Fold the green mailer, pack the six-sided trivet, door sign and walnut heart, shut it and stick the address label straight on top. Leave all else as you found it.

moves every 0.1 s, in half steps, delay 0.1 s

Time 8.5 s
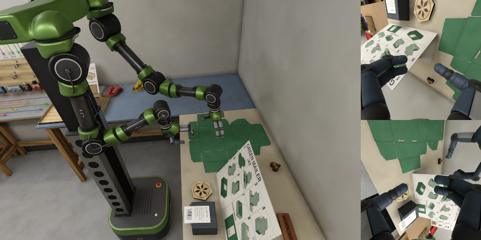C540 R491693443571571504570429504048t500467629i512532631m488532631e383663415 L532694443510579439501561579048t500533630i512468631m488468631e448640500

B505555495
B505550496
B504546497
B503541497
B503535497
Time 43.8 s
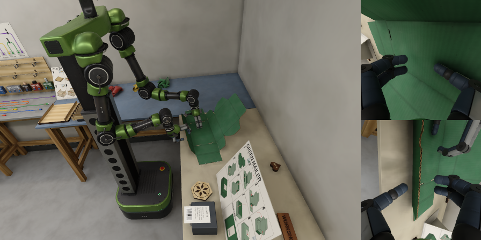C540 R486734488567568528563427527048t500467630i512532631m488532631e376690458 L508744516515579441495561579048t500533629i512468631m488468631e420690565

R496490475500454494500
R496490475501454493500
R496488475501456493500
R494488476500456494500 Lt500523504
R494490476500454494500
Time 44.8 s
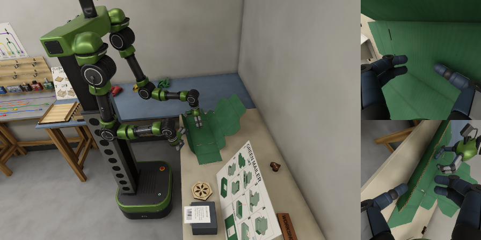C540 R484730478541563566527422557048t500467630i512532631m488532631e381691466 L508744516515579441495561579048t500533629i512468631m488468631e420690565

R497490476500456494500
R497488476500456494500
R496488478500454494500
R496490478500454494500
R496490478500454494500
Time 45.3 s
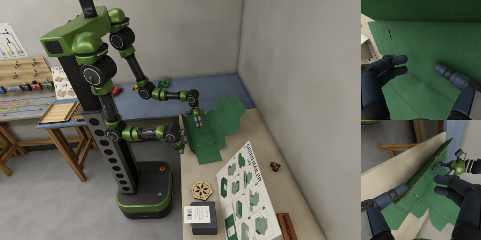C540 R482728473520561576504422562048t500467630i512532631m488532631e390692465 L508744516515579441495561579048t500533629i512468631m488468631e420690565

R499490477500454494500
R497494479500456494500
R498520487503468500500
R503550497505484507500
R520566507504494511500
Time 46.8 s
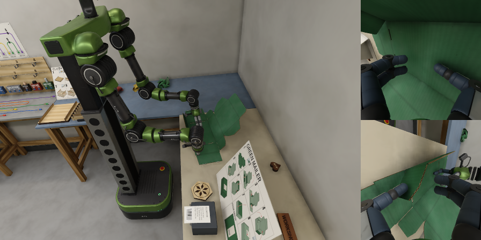C540 R500734475490560580486420559048t500467630i512532631m488532631e419690459 L508744516515579441495561579048t500533629i512468631m488468631e420690565

R511494566t500500499
R494496567497500497500
R482500566494502495500
R470506561488502489500
R463512558485502487500
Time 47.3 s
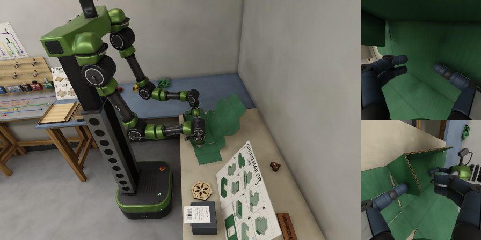C540 R502733488491562578486421560048t500467629i512532631m488532631e419690461 L508744516515579441495561579048t500533629i512468631m488468631e420690565

R456520550482502484500
R452526543479502484500t500500501
R450532536476504485500
R454530528477504487500
R482504511493502496500
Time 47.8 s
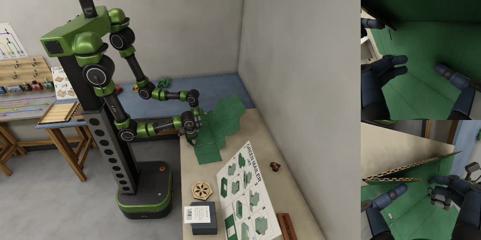C540 R494737497500572569479432571048t500467629i512532631m488532631e405692464 L508744516515579441495561579048t500533629i512468631m488468631e420690565

R515476492512498505500
R539460471525496514500t500501500
R549458453527496518500
R546468439525496520500
R536478428521498516500 Lt500523504
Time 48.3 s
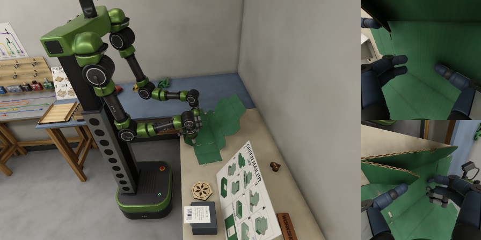C540 R495734495497568573481428567048t500467630i512532631m488532631e408692463 L508744516515579441495561579048t500533629i512468631m488468631e420690565

R520490422514498512500t500499500
R508500424508498507500
R499504446
hold
R499502492
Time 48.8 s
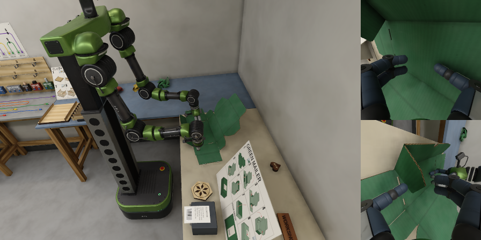C540 R500731480491560580486420558048t500467630i512532631m488532631e418690460 L508744516515579441495561579048t500533629i512468631m488468631e420690565

R500500500
hold
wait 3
R502500504
hold
hold
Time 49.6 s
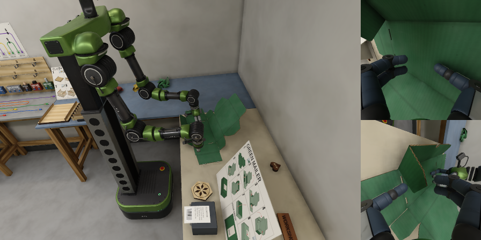C540 R500732479490560579486420559048t500467630i512532631m488532631e418690460 L508744516515579441495561579048t500533629i512468631m488468631e420690565

hold
R538500490502500486500
R575500475505500473500
R603498465506502463500
R611498462506502460500
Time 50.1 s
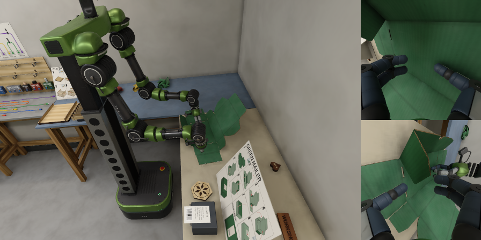C540 R507732477495559581479421557048t500467630i512532631m488532631e420690459 L508744516515579441495561579048t500533629i512468631m488468631e420690565

R612498460506502457500
R611500462504502456500
R610506472504502456500
R608516486504502456500
R605528505507500456500
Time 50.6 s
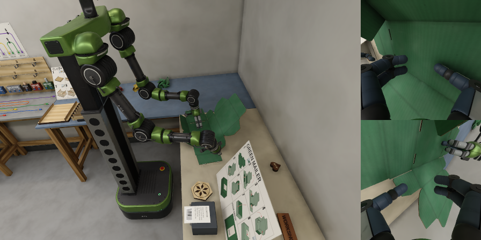C540 R531732469513554583456428553048t500467630i512532631m488532631e431686454 L508744516515579441495561579048t500533629i512468631m488468631e420690565

R592536525510500458500
R553536546515494474500
R508530558519490490500
R472510542517488499500
R453490517513490501500
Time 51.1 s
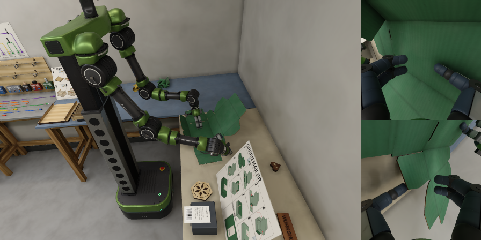C540 R543738476518541589440433544048t500467630i512532631m488532631e441681453 L508744516515579441495560579048t500533629i512468631m488468631e420690565

R443476501507494504500
R439472500505496507500
R438474510501498511500t500501500 Lt500522504
R440476519498500514500
R445480532494502516500
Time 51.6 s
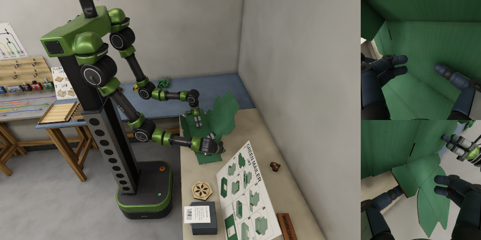C540 R532734477514538591442429539049t500466630i512532631m488532631e432685454 L508744516515579441495561579048t500533629i512468631m488468631e420690565

R453484544490504520500
R464488556489504522500
R477492565486506522500
R490498569486506519500t500502499
R500504569484506518500
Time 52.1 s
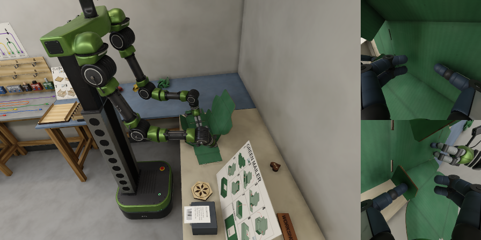C540 R523731487511547587454425546048t500466630i512532631m488532631e424689459 L508744516515579441495561579048t500533629i512468631m488468631e420690565

R509510569482506514500
R518516567479508511500
R527522561476508506500
R532528555475510504500t500500501
R534534549475510502500t500499501
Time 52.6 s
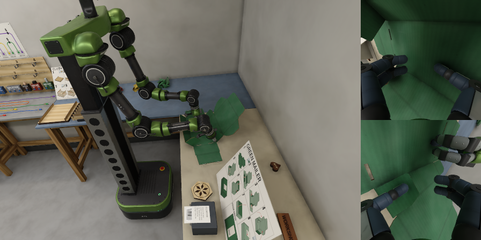C540 R526734500511560579463428559047t500468629i512532631m488532631e427688463 L508744516515579441495561579048t500533629i512468631m488468631e420690565

R532532539477508499500
R511506515493502499500
R488476487510496501500
R473458461524492500500t500499500
R469456441530488497500
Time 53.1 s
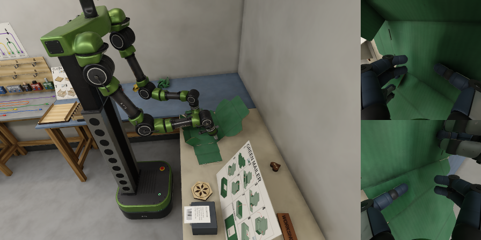C540 R529736503512565575465432565047t500468630i512532631m488532631e430686466 L508744516515579441495561579048t500533629i512468631m488468631e420690565

R476466428528488493500
R486478422526490488500
R500492418524490481500
R511504421521492479500
R510506443516494482500 Lt500523504
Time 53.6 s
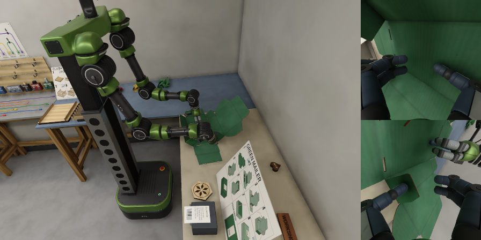C540 R526731488510548587455424547048t500467629i512532631m488532631e427688460 L508744516515579441495561579048t500533629i512468631m488468631e420690565

hold
hold
hold
hold
hold
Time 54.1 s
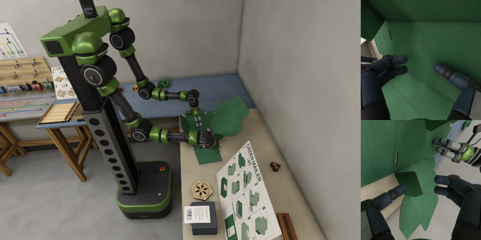C540 R527731483511543590449425542048t500467629i512532631m488532631e427687457 L508744516515579441495561579048t500533629i512468631m488468631e420690565

R491506468489502509500
R480512432479506518500
R474518405472508526500
R472520396469510529500
R471520394469508529500
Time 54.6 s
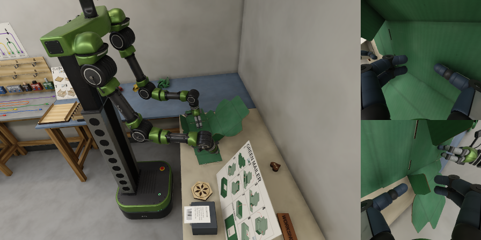C540 R524733471509553584458425552048t500467629i512532631m488532631e428687456 L508744516515579441495561579048t500533629i512468631m488468631e420690565

R471520394469508529500
R469520393469508529500
R471518400469508529500
R480512429479506521500
R489506464
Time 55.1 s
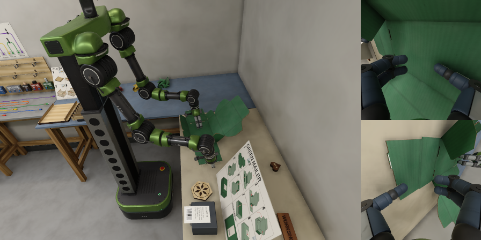C540 R518738449502571570477432569048t500467629i512532631m488532631e431685451 L508744516515579441495561579048t500533629i512468631m488468631e420690565

hold
R498500499496500502500
hold
hold
hold
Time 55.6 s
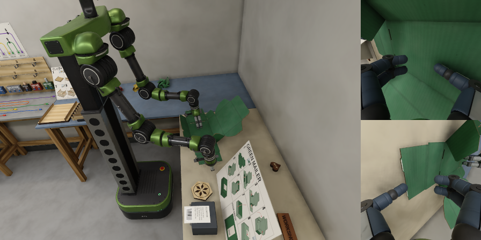C540 R517739446500574568480434572048t500467629i512532631m488532631e432685450 L508744516515579441495561579048t500533629i512468631m488468631e420690565

R500510503
R499518504
R499526507
R499528507
R499530507
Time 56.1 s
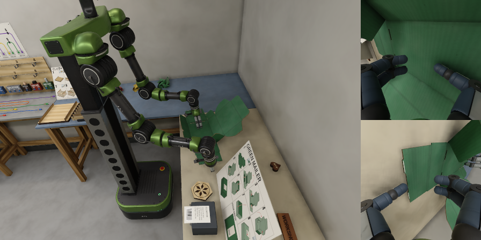C540 R517742446500574568479434572048t500467629i512532631m488532631e432685450 L508744516515579441495561579048t500533629i512468631m488468631e420690565

R499528507
R498520514 Lt500524504
R496510523
R494506532
R494502532t500496502
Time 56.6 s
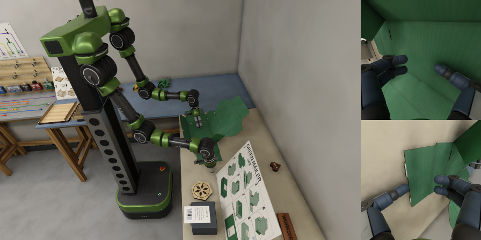C540 R517745448500574567479434573045t500470628i512532631m488532631e432685451 L508744516515579441495561579048t500533629i512468631m488468631e420690565

R496500523
R497500519t500497503
R497494516
R497486516
R497478516
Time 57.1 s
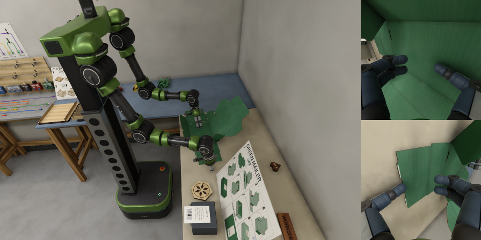C540 R516744450501575566480435573051t500463630i512532631m488532631e431686452 L508744516515579441495560580048t500533629i512468631m488468631e420690565

R497472516t500504500
R498468517t500507499
R497466519t500508499
R496464526t500510499 Lt500523504
R496464529t500510498
